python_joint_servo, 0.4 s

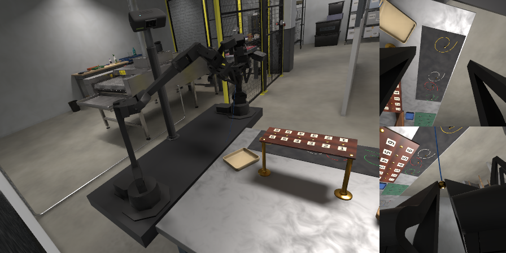R joints 57 2 60 0 76 4, 313 -72 392, 35 56 -75, -82 57 5, 8. L joints 62 25 30 -4 127 57, 270 107 329, 4 4 -100, 3 100 5, 66. Camera 696 -799 616, -61 66 -43, 78 60 -18
right.servo_j([1.004, 0.038, 1.056, 0.005, 1.329, 0.062])
right.gripper.move(0.008)
left.servo_j([1.075, 0.429, 0.519, -0.072, 2.212, 1.001])
left.gripper.move(0.066)

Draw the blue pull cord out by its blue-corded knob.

right.servo_j([1.008, 0.086, 1.035, 0.005, 1.407, 0.062])
right.gripper.move(0.000)
